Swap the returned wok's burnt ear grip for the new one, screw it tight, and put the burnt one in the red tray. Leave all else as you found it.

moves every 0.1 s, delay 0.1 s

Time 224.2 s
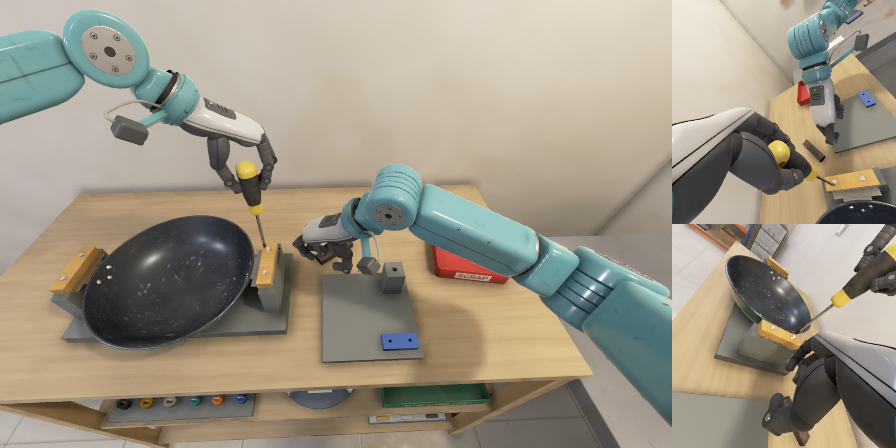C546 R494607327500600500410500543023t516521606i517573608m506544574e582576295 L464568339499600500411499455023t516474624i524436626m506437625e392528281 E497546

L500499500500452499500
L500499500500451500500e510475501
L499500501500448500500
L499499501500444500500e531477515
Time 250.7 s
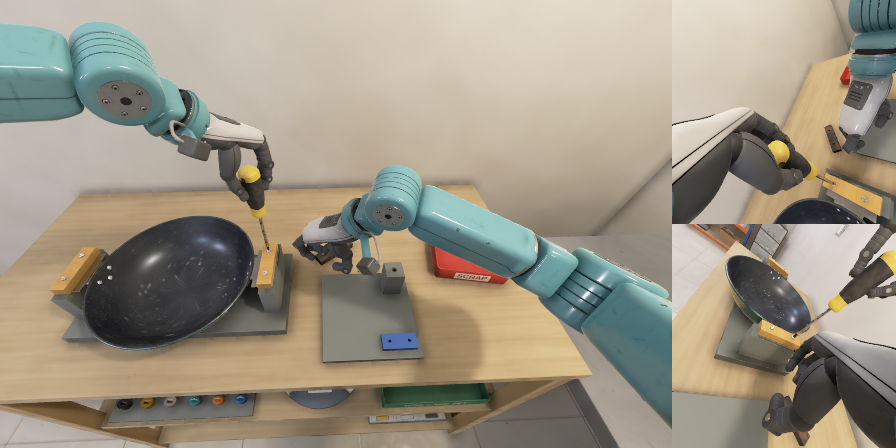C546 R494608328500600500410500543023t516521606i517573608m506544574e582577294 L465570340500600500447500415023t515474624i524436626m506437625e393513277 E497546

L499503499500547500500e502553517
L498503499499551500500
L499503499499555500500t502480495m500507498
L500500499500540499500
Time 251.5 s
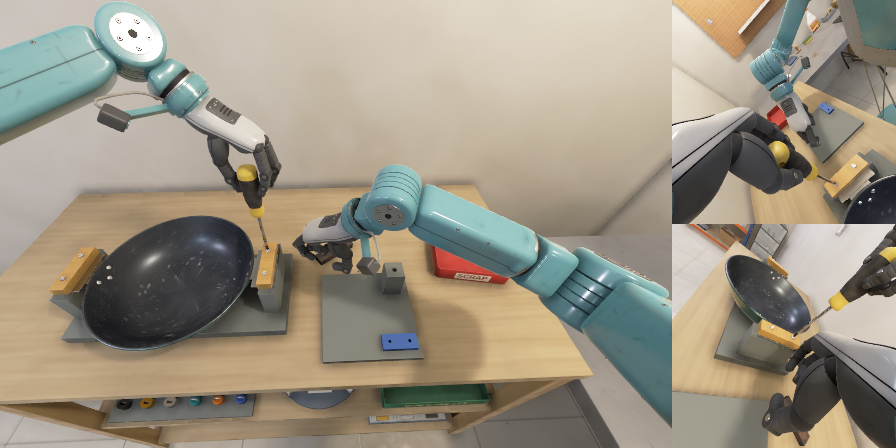C546 R494608327500600500410500543023t516521606i517573608m506544574e582576294 L465569339500600500400500498023t515474625i524436626m506437626e398532287 E497546

L500499500500449499500m500506498e481480481
L501499500500451499500t502484496i499510497m500505498
L500499500500452499500
L500499501500452499500t502483496i499511497m500506498e508477500
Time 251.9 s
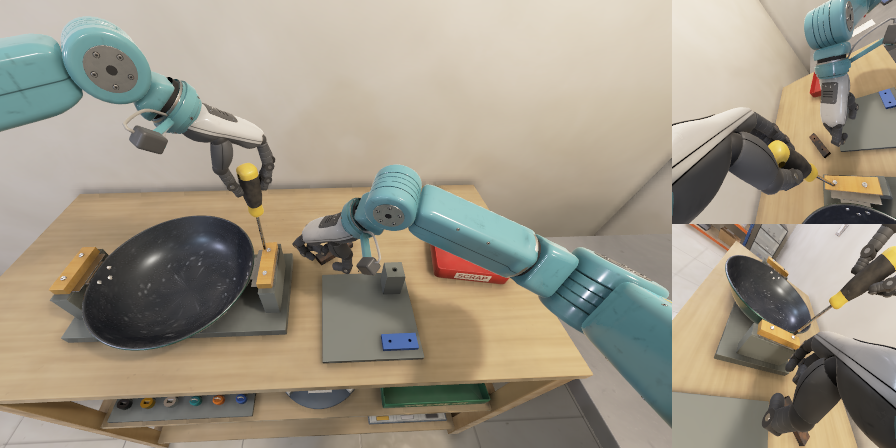C546 R494608327500600500410500543023t516521606i517573608m506544574e582576294 L464569340499600500426500433023t515474625i523436626m506437626e390525279 E497546

L499500501500449500500
L499500501500445500500e527476513
L499500501500442500500
L499499501500440500500t502484496i498510497
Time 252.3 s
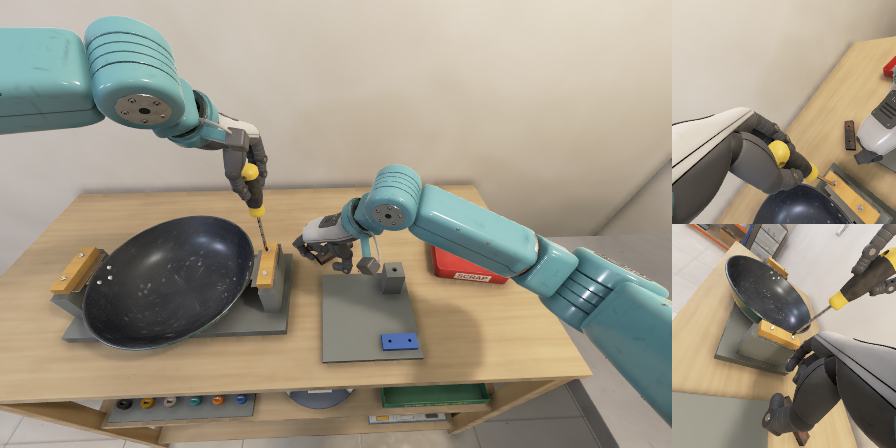C546 R494608328500600500410500543023t516521606i517573608m506544574e582576294 L464569340500600500480499402023t515474625i524436626m506437626e396516281 E497546

L499499500500439500500t502485496m500505498e550488522
L499500499500439500500
L499500498500440501500e555485513
L499501498499440501500e554485508
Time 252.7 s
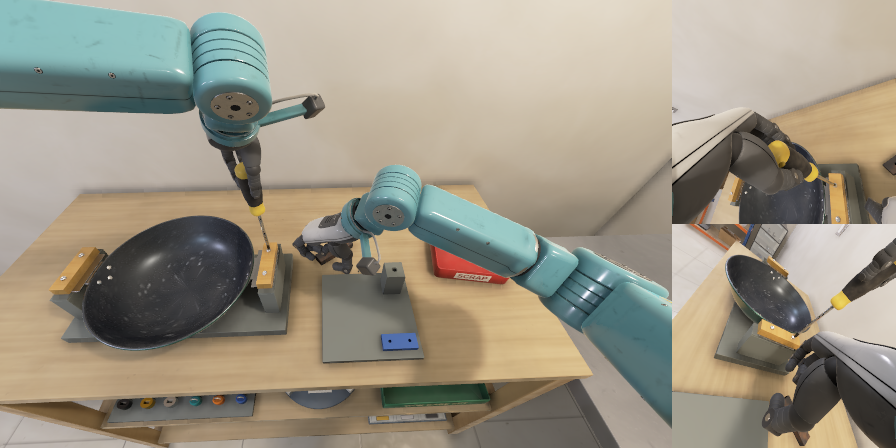C546 R494608327500600500410500543023t516521606i517573608m506544574e582576294 L463569340501600500570500428023t515474625i524436626m507437626e415511290 E497546

L499499498500439500500e551493507
L500500497500439500500e543505507
L500499498500453500500e532507506
L501499499500477500500
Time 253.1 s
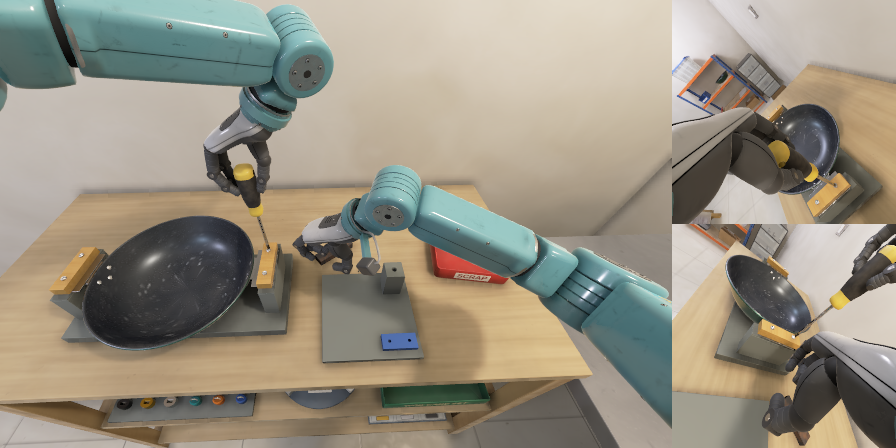C546 R494608327500600500410500543023t516521606i517573608m506544574e582576294 L463569339500600500600500508023t515474625i524436626m507437626e436508294 E497546

L500500499
hold
hold
L500504500
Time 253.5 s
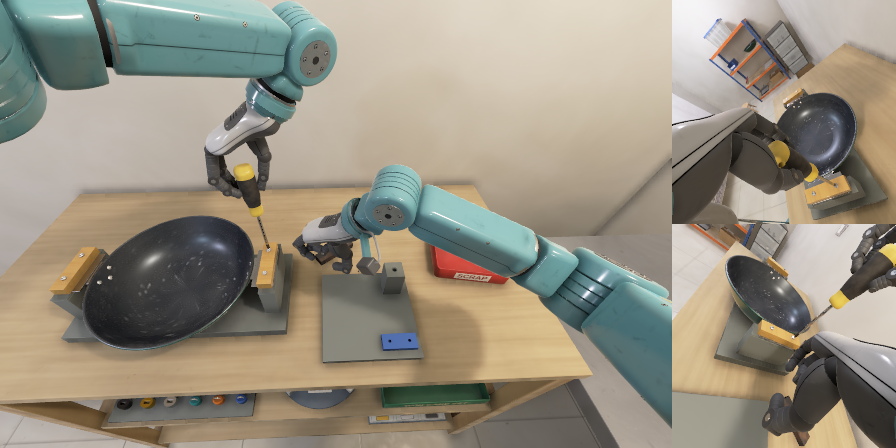C546 R494608328500600500410500543023t516521606i517573608m506544574e582576295 L463569339500600500596500528023t515474625i524436626m507437626e439509294 E497546

L499507499500505500500
L499506501500525500500
L500504503500546500500e477484491
L501504503500558500500t503481495i498511496m499507497e468481487
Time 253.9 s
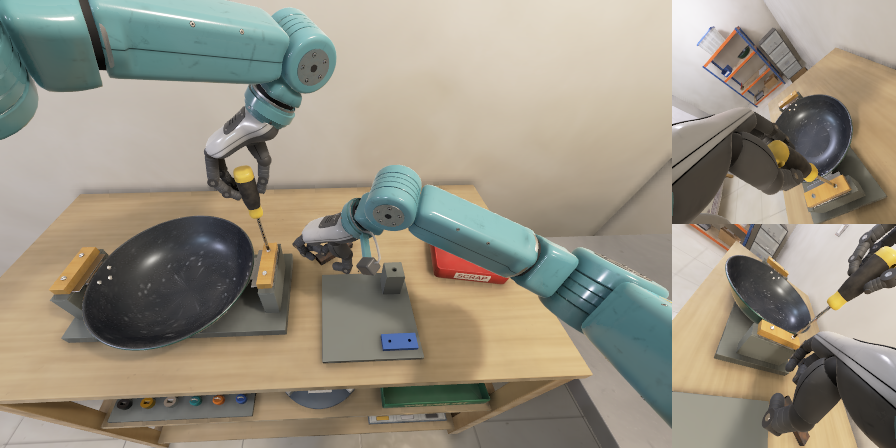C546 R494608328500600500410500543023t516521606i517573608m506544574e582576295 L463570339500600500599500514023t515474625i524436626m507437626e437508294 E497546

L501503502499562500500t503480494e461485486
L502503501499562500500i498512496
L502503501500562500500t503478493i498513496m500508497
L502503501500562500500t503476492i498515495e449505482
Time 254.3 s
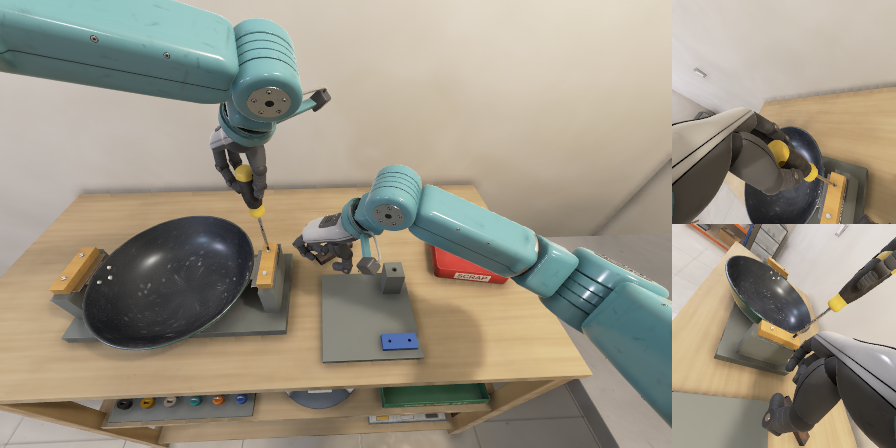C546 R494608328500600500410500543023t516521606i517573608m506544574e582576295 L463570340500600500576500435023t516474624i524436626m506437625e421502288 E497546

L502503500500562500500t503474492m500509497
L502503499500559500500m500510496
L501503499500556500500t502475492e461520484
L501503499500552500500t502476493m500509497
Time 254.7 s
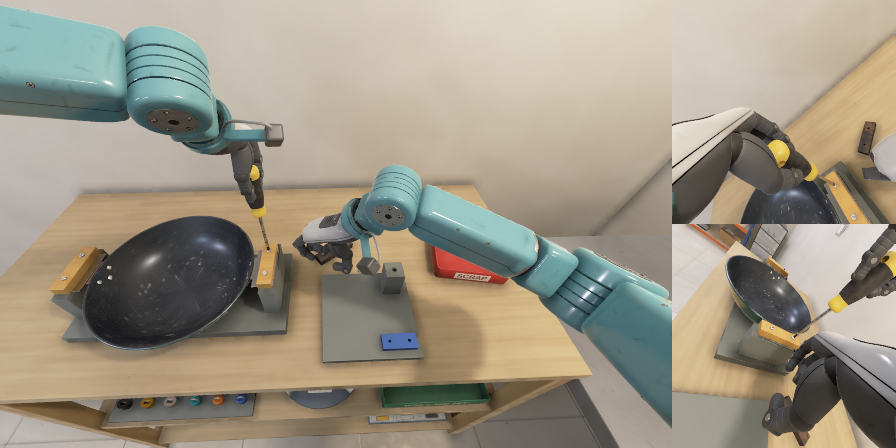C546 R494608328500600500410500543023t516521606i517573608m506544574e582576295 L464570340500600500499500400022t516474624i524436626m506437625e401506280 E497546

L501503499500547500500t502478493i498514496m499508497
L500503500500545500500
L500503500500545500500t502479494i498513496e491536507
L500503500500546500500m500507497e498549514
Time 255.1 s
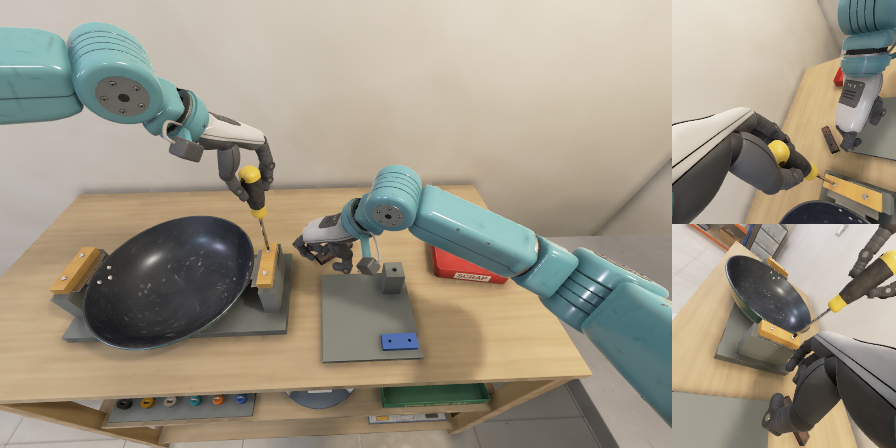C546 R494608328500600500410500543023t516521606i517573608m506544574e582576295 L465570340500600500442500419023t516474624i524436626m506437625e392515277 E497546

L499503500499548500500t502480494e508551519
L499503499499553500500
L500502499499551500500
L500498499500529500500
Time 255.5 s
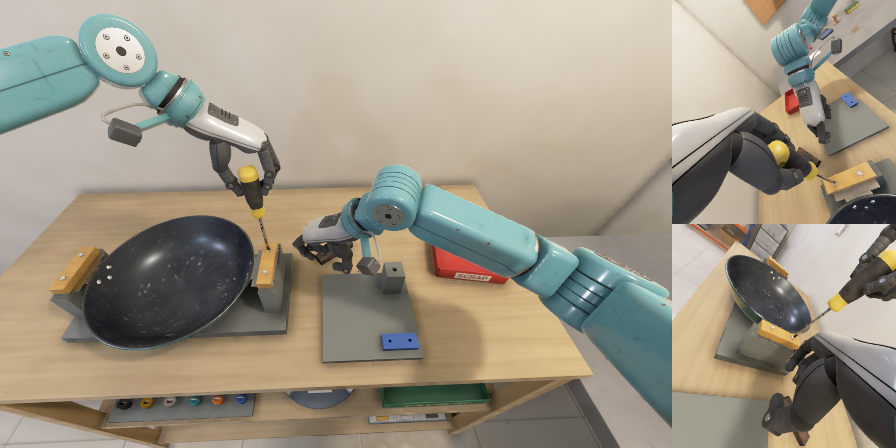C546 R494608327500600500410500543023t516521606i517573608m506544574e582576295 L465570340500600500404500473023t516474624i524436626m506437625e395532285 E497546

L500495499500501500500
L499495500500471500500
L499498501500452500500
L500499500500448500500e477481479
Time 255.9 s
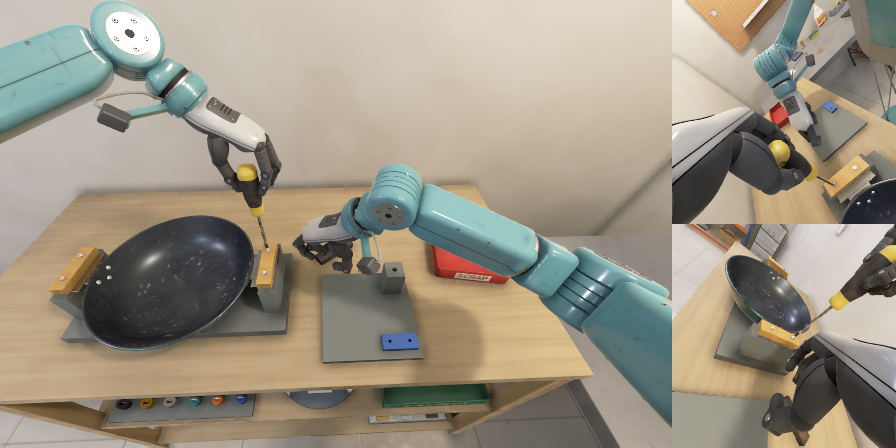C546 R494607327500600500410500543023t516521606i517573608m506544574e582576294 L465569339500600500400500490023t516474624i524436626m506437625e397532286 E497546

L501499500500451500500
L500499500500452499500
L500500501500452499500
L499499502500450499500e511477503
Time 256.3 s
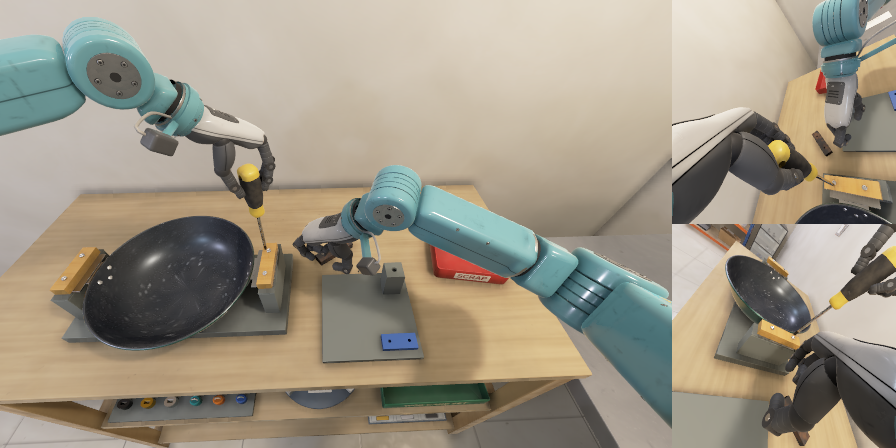C546 R494608328500600500410500543023t516521606i517573608m506544574e582576294 L464569340499600500432499427023t516474624i524436626m506437625e390525279 E497546

L499499501500447500500
L499499501501444500500
L499500501500441500500e540483521
L498500501500440500500
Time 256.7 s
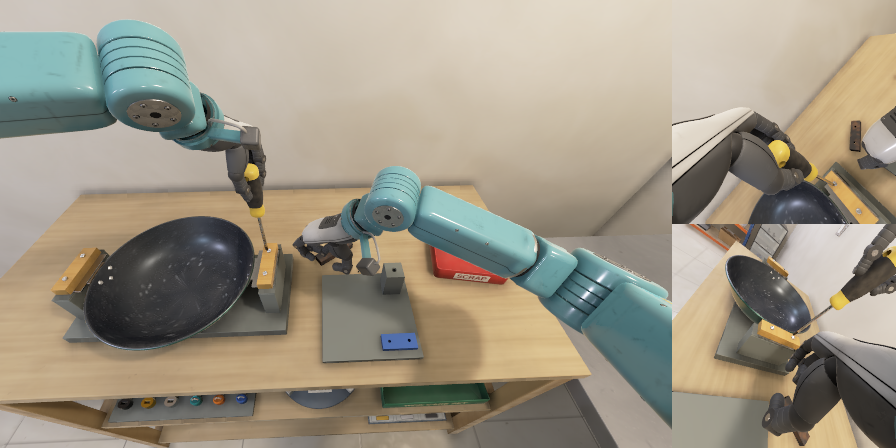C546 R494608328500600500410500543023t516521606i517573608m506544574e582577295 L464570340500600500501500400023t516474624i524436626m506437625e398518283 E497546

L498499499500439501500e550490521
L499500498500439501500e554484515
L499501497499439501500e558475507
L499499498500439500500e554483505
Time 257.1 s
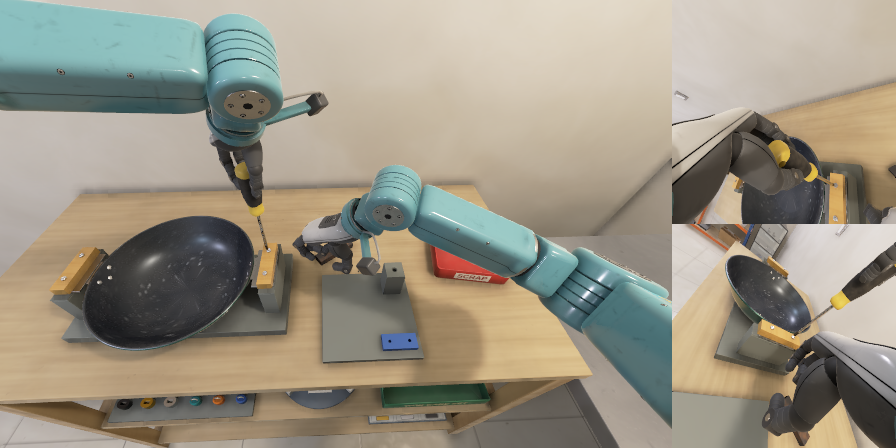C546 R494608327500600500410500543023t516521606i517573608m506544574e582576294 L463569340500600500577500436023t516474624i524436626m506437625e418511291 E497546

L500498497501440500500e545501508
L500500497500444500500e536509507
L500501498500464500500t501479494m500507498
hold
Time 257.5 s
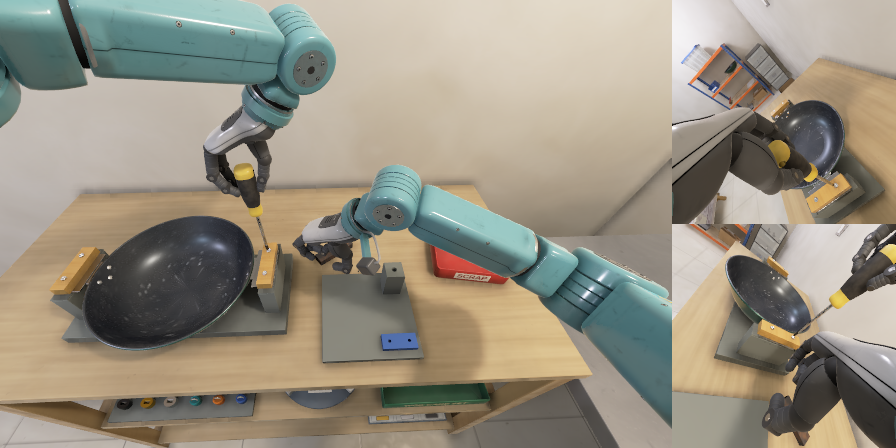C546 R494608328500600500410500543023t516521606i517573608m506544574e582576294 L463569339500600500599500517023t516474624i524436626m506437625e437509294 E497546

hold
hold
Lt502480495i498512496
Lt502481495
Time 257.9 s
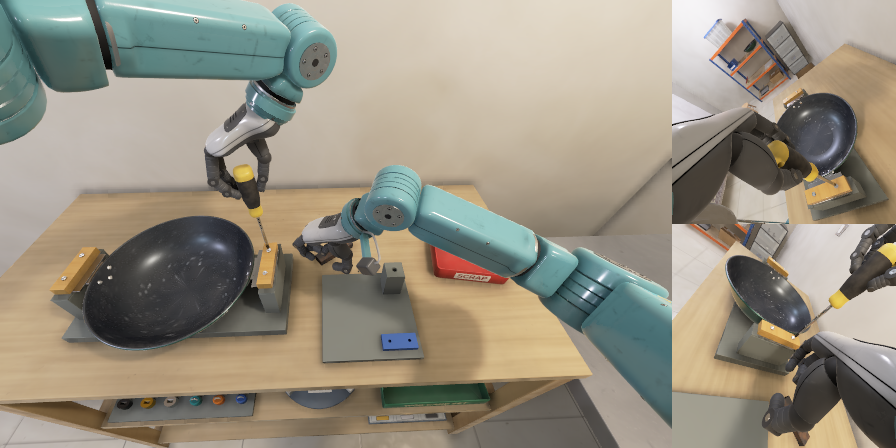C546 R494608328500600500410500543023t516521606i517573608m506544574e582576294 L463569338500600500596500528023t515474624i524436626m507437626e439509294 E497546

L501499499
L501501499t503482495
L500506499
L500508500500514500500e494496498
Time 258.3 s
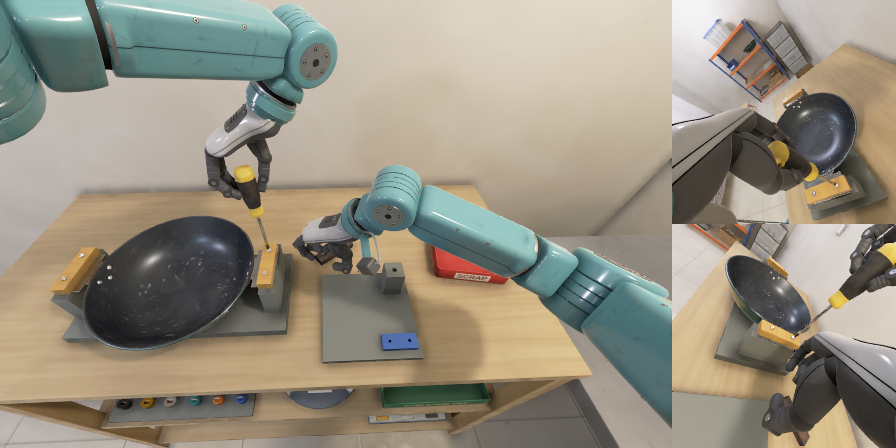C546 R494608328500600500410500543023t516521606i517573608m506544574e582576294 L463570338500600500596500528023t515474625i524436626m507437626e439509294 E497546

L499504502500537500500e483486493
L500504503499554500500e472482489
L500503503499560500500t503479494e462485487
L501503502499561500500
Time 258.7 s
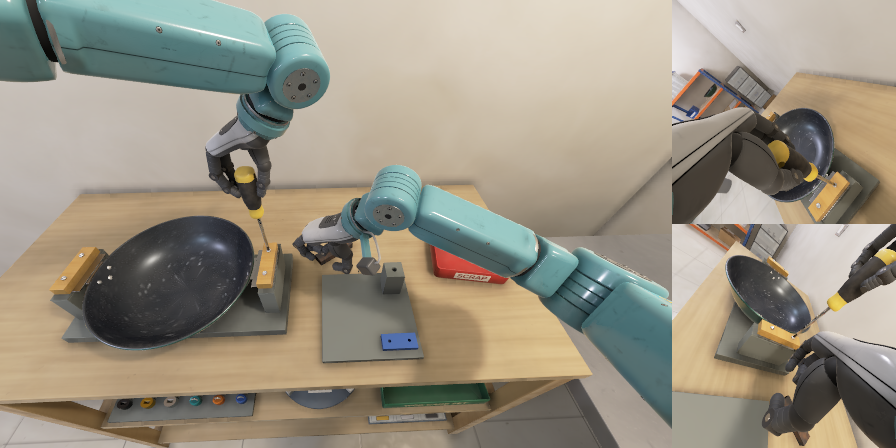C546 R494608328500600500410500543023t516521606i517573608m506544574e582576295 L463570339500600500596500473023t515474625i524436625m507437626e432505292 E497546

L501503502500562500500e451496484
L502503501500562500500
L502503500500562500500e448509481
L502503500500560500500
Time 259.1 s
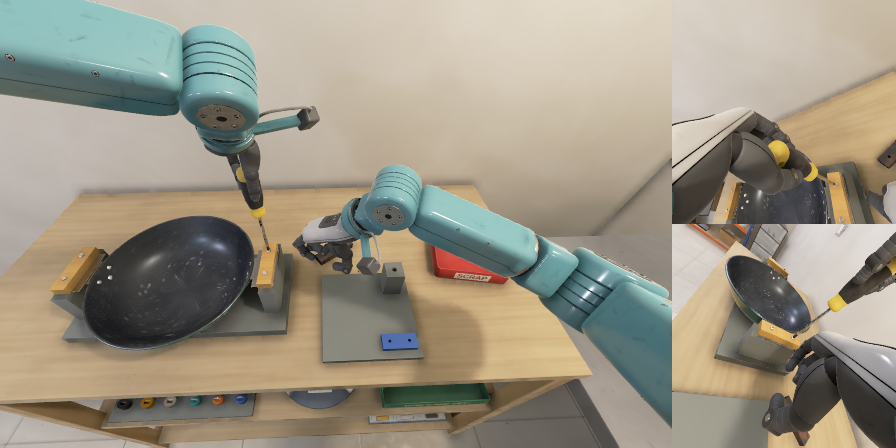C546 R494608328500600500410500543023t516521606i517573608m506544574e582576295 L464570340500600500541500409023t516474624i524436626m507437626e413502285 E497546

L501503500500557500500
L501503500500554500500e466520486
L500503500500549500500
L500503499500546500500
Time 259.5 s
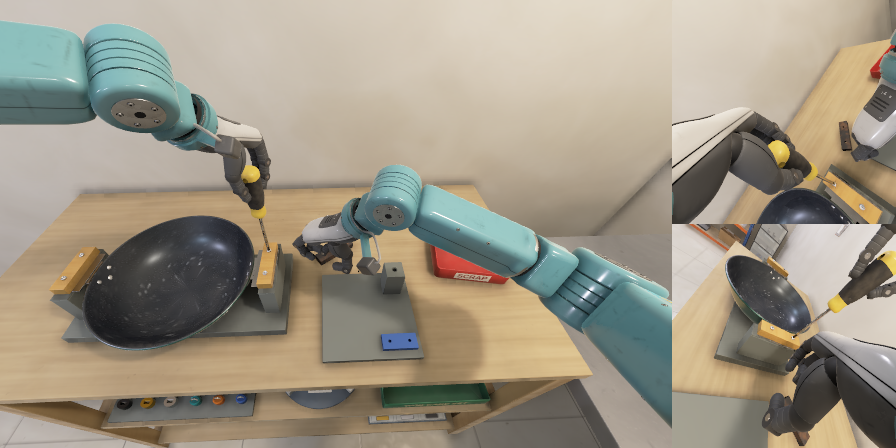C546 R494608328500600500410500543023t516521606i517573608m506544574e582576295 L464570340500600500471500404023t516474625i524436626m507437626e396509278 E497546

L501503500499545500500e489531504
Re500500500 L501503500499545500500e495542511
L500503500500546500500e502550516
L499503499500550500500e515546522
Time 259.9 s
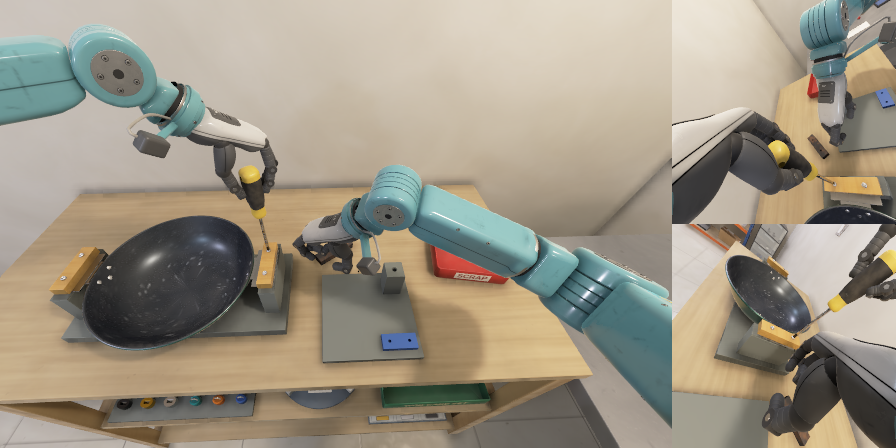C546 R494608327500600500410500543023t516521606i517573608m506544574e582576294 L465570340499600500414500448023t516474625i524436626m507437626e391521279 E497546

L499503499499556500500
L500500499499541499500
L500496499499516499500
L499495499500485501500
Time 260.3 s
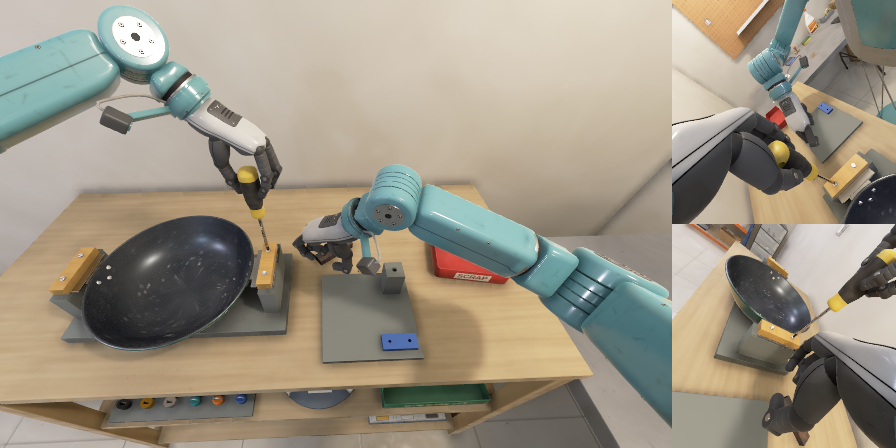C546 R494608327500600500410500543023t516521606i517573608m506544574e582576294 L465570339501600500400501507023t516474625i524436626m507437626e399534288 E497546

L499496500500459501500e475487481
L500499501500448500500e473482477
L500499500500449499500
L500499500500452499500
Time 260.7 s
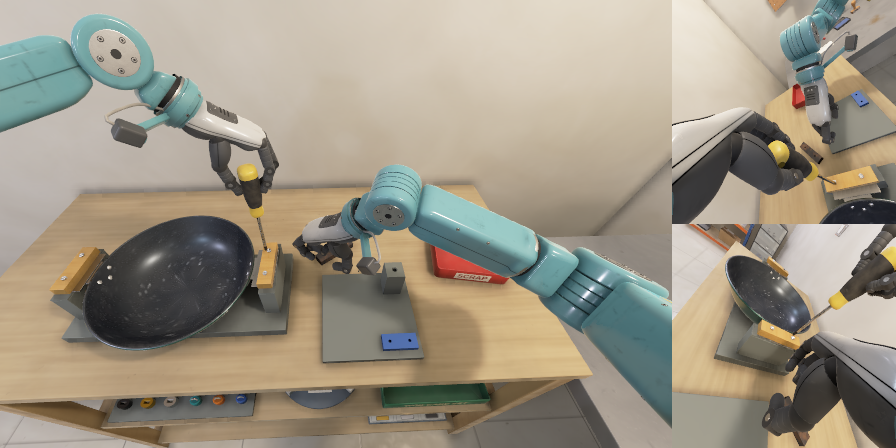C546 R494608328500600500410500543023t516521606i517573608m506544574e582577295 L465569340499600500411499454023t516474625i524436626m507437626e392530282 E497546

L500500501500452499500
L500500501500451500500e506479500
L500499501500449500500e516477507
L499499501500446500500
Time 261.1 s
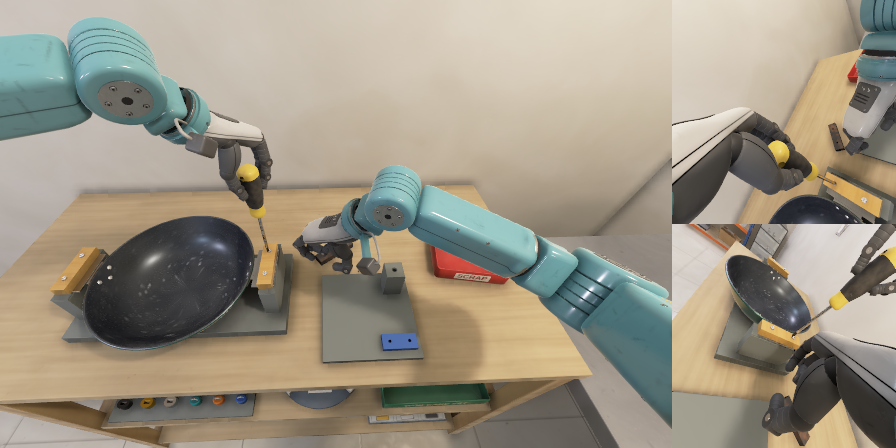C546 R494608328500600500410500543023t516521606i517573608m506544574e582576294 L464570340499600500454499411023t516474625i524436626m507437626e391522279 E497546

L499499501500442499500e535479518
L498499501501440500500
L498500500500439501500
L499501498500439500500e550491519
